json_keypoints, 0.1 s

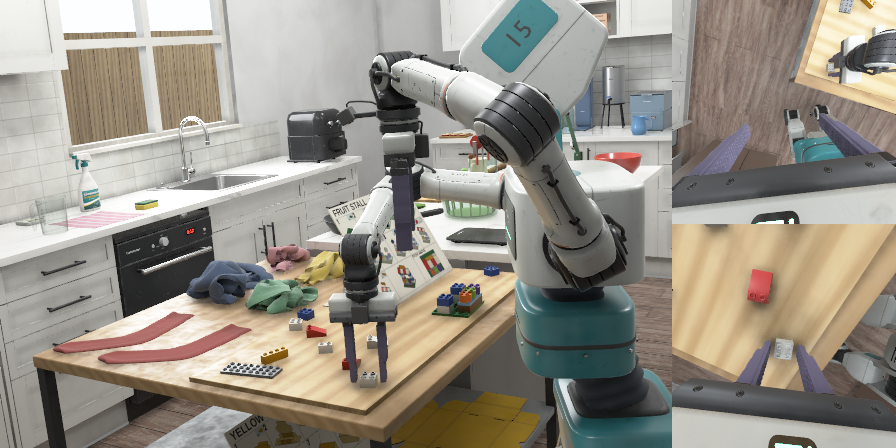R 429 -44 34, -1 0 -100, -100 7 1, 48. L 326 181 371, 0 0 -100, 0 -100 0, 128. Base. Camera 260 1450 657, 14 -97 -20, -99 -12 -8
{"right": {"points": [430.2, -44.8, 153.5, 463.3, -46.6, 33.3, 395.4, -42.0, 33.8]}, "left": {"points": [325.8, 180.8, 491.1, 325.6, 106.9, 371.1, 325.5, 254.9, 371.1]}, "base": [0.0, 0.0, 0.000]}

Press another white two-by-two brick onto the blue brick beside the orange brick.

{"right": {"points": [430.3, -45.0, 151.7, 463.5, -46.6, 31.4, 395.6, -42.1, 31.9]}}
